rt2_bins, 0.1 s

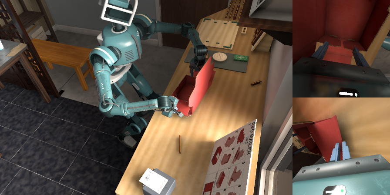R 523 -195 73, 1 54 -84, 0 -84 -54, 9. L 529 111 87, 0 0 -100, -100 0 0, 78. Base. Camera 955 -978 1145, -43 53 -73, 83 54 -10

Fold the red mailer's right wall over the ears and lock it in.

0 128 126 126 128 128 128 197 128 128 128 128 128 128 74 128 128 128
